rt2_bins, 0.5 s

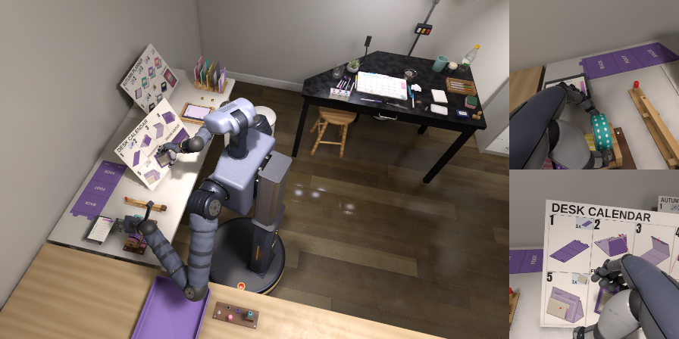R 473 1 958, 29 47 -83, 95 -26 18, 68, tips 15 5 125, 21 88 126, 4 88 125, -13 89 121, -27 90 109. L 420 305 875, 24 -41 -88, -93 -37 -8, 76, tips 15 -16 125, 21 -77 125, 4 -136 115, -16 -130 110, -36 -118 92. Base. Camera -326 683 2264, 23 -53 -81, -89 -46 4

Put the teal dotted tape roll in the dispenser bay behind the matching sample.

0 128 128 128 128 128 128 74 128 128 128 128 128 128 128 128 128 128 128 128 128 128 128 130 127 115 112 120 121 59 128 128 128 128 128 128 128 128 128 128 128 128 128 128 128 128 128 128
